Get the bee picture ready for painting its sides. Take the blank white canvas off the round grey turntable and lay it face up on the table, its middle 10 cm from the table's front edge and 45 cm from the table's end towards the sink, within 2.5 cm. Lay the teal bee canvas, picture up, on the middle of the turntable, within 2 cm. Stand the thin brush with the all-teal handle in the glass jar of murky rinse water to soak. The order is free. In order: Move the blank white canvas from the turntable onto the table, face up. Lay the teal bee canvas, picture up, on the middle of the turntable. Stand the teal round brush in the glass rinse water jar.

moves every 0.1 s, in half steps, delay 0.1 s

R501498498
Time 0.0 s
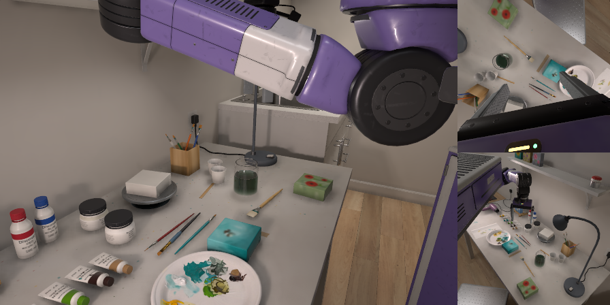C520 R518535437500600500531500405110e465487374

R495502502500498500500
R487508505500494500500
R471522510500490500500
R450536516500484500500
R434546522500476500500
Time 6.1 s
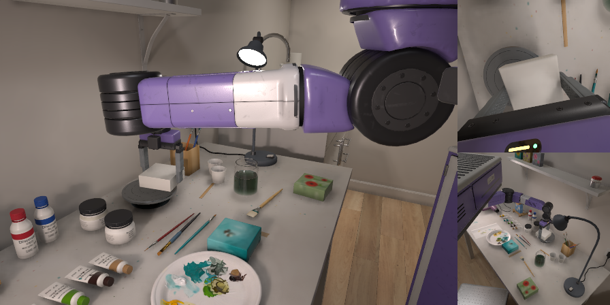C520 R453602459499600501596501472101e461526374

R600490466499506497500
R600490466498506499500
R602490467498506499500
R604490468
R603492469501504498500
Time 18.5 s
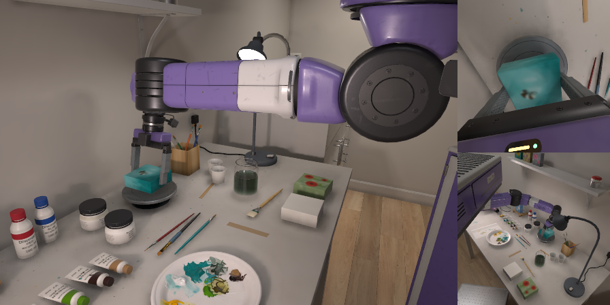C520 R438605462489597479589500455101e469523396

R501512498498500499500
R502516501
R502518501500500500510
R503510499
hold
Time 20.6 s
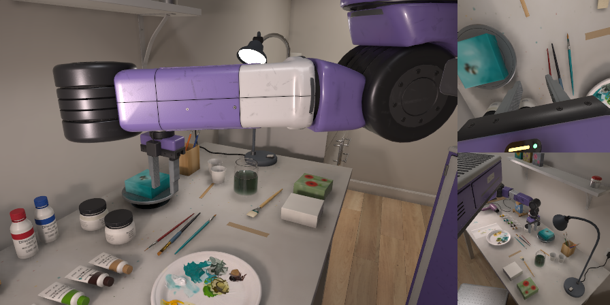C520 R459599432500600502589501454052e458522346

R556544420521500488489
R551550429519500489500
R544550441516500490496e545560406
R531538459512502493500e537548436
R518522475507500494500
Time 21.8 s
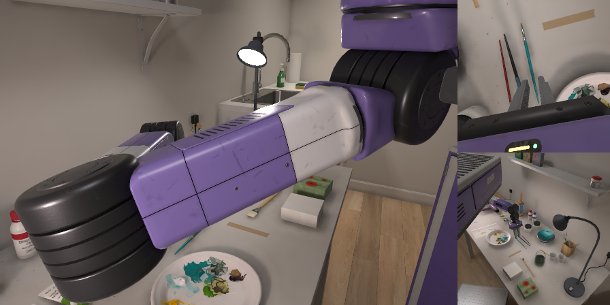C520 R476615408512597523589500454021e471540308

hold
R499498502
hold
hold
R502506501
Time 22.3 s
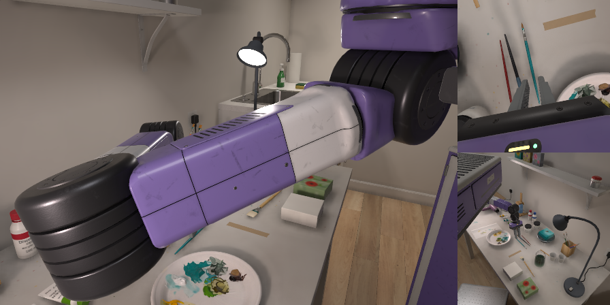C520 R476615409512597523589500454021e471540309

R504516502
R502520501
R503520499499502502500
R503516499
R500512500
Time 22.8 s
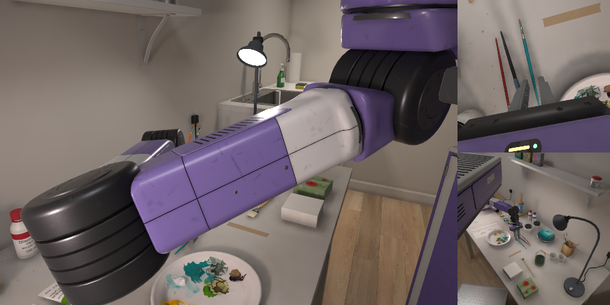C520 R476620409512597522588500453021e472542309

R500508500
hold
hold
R500498500502500501478
hold
hold
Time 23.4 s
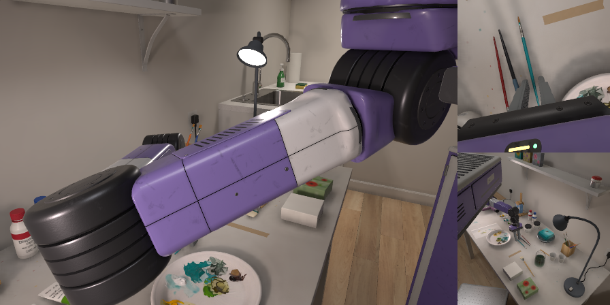C520 R476621409511597523588501453022e472543309

hold
hold
R502498501
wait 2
R502484501
R502468501
R502450505497504501500
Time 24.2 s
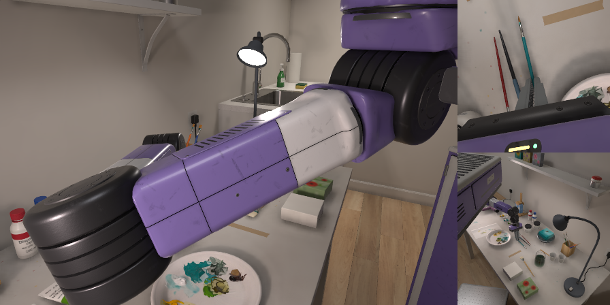C520 R476620409511597523588501453005e472543309

R504438511496510505500
R508442520494518513500
R513450528492524516500
R512456535491526518500
R512456535491528518500
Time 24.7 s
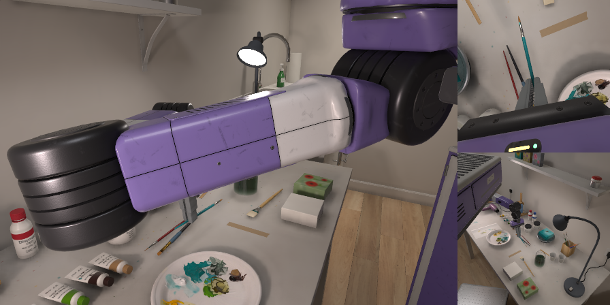C520 R478606413506598518582505442005e466531317

R512456535489530519500
R514456536489530519500
R514456536491530520500
R512454535491530520500
R514454536491530520500
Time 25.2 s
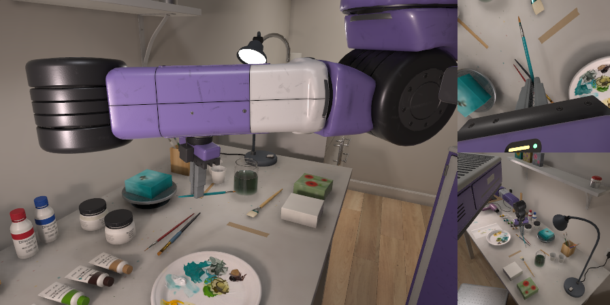C520 R481594423492599508560512421005e459517337

R514456536491528518500
R514456536490528517500
R513454537489530519500
R513454537491530520500e511460570
R511454536491530520500
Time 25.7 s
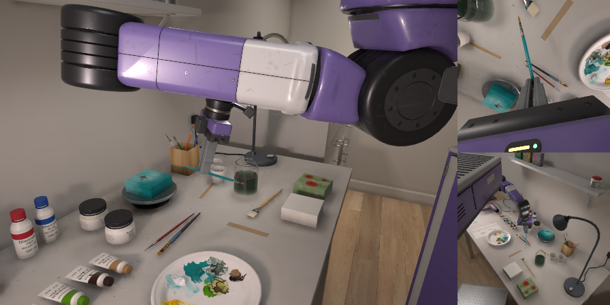C520 R484582433475597503533512406005e459504358

R511454536491530520500
R513454537491528520500
R516456541492528521500
R516458545494530522500
R518462551495532520500
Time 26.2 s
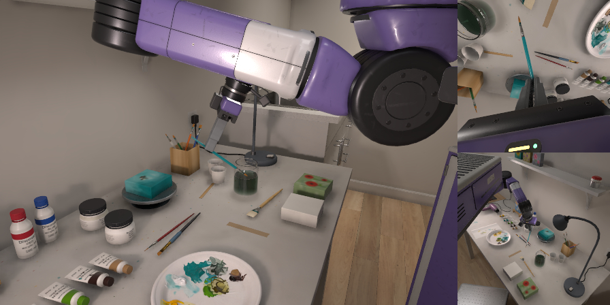C520 R487570444458591504504506400005e464493375

R521466554498530519500
R523472559501530521500
R525476563503530521500
R527480568504530520500
R528484571507532519500
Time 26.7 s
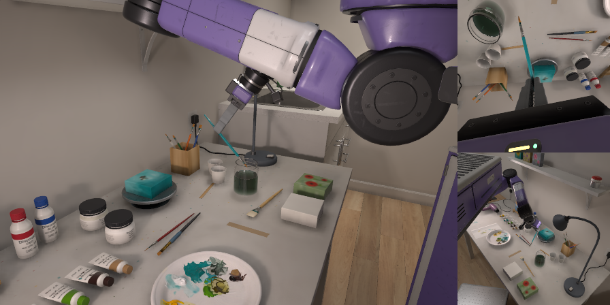C520 R494561462443580519471502404005e474485394

R529488574509532518500
R531488575509530518500
R531488570509528518500
R526488561508526515500
R520490543506520512500
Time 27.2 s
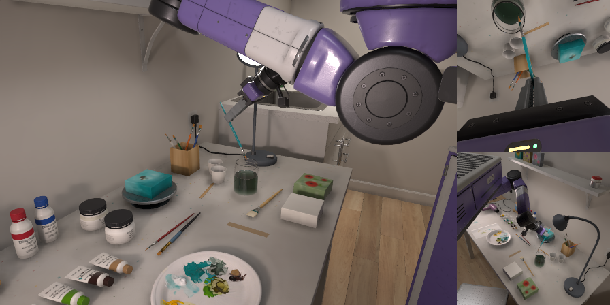C520 R500559480439569539448501415005e480484403

R512494526504512506500
R506496512
R504498502500502500500
hold
hold
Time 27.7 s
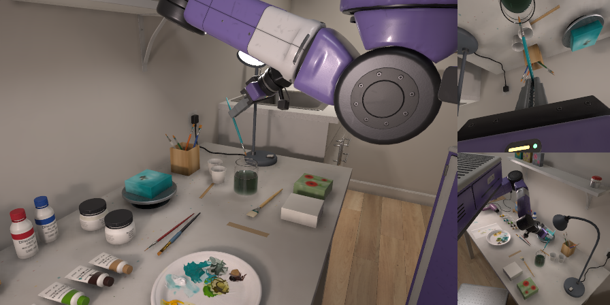C520 R503558487439564547439500421005e482484406

hold
hold
hold
R500498496
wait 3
R504510497
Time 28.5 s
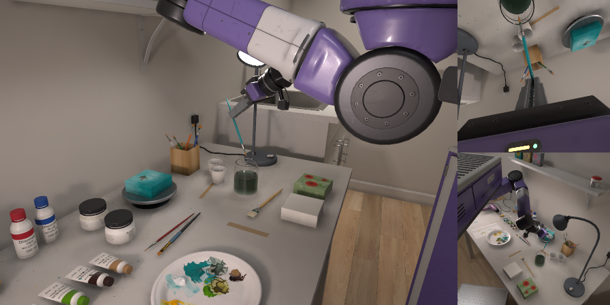C520 R503558487440564547439500421005e482484406

R506524496
R508544493
R511556492e500546522
R513564491
R514564489
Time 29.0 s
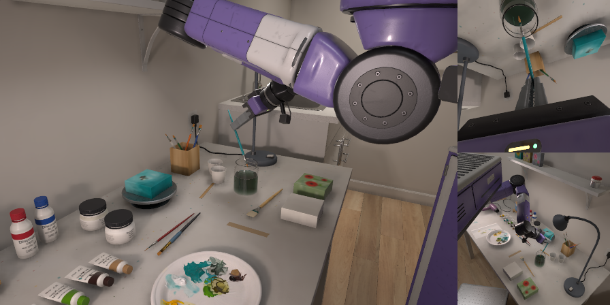C520 R505569486439564547439500421005e481491409

R514560489
R511554490
R509542491
R508530493
R507522494
